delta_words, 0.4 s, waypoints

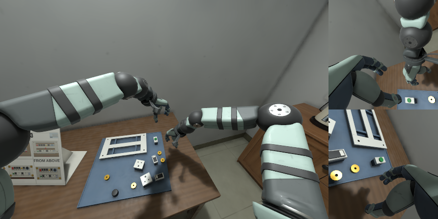R 44 532 403, 7 99 -9, -65 11 75, 56, tips 12 5 105, 20 73 106, 6 73 105, -8 34 55. L -13 324 391, 1 100 0, -66 1 -75, 54, tips 12 -6 105, 20 -73 105, 5 -73 106, -8 -34 55. Base. Camera 1413, 0 59 81, 100 0 0

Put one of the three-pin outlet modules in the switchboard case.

R left 1t500500500i501500500m500500501r500500500 L left 34 down 87 near 68 ccw 29t500499500i500500500m500500500r500500500 B500500500
